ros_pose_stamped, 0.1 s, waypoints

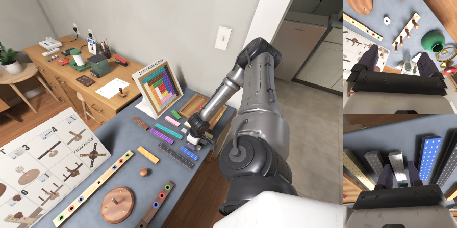R 138 -515 24, 0 0 -100, 41 91 0, 37. L 479 42 335, 0 0 -100, 0 100 0, 94. Base. Head -79 47. Camera 175 -78 711, 13 -67 -73, -98 -19 0
right_pose: {position: {x: 0.1381, y: -0.5153, z: 0.0242}, orientation: {x: 0.209, y: 0.978, z: -0.001, w: 0.000}}
right_gripper: {position: 0.0372}
left_pose: {position: {x: 0.4794, y: 0.0424, z: 0.3345}, orientation: {x: 0.000, y: -1.000, z: 0.000, w: 0.000}}
left_gripper: {position: 0.0940}
base: {forward: 0.0000, left: 0.0000, turn_left: 0.000}
head: {pan: -1.376, tilt: 0.822}

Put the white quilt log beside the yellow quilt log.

right_pose: {position: {x: 0.1381, y: -0.5152, z: 0.0250}, orientation: {x: 0.215, y: 0.977, z: -0.001, w: -0.001}}
right_gripper: {position: 0.0002}
base: {forward: 0.0001, left: 0.0003, turn_left: 0.000}
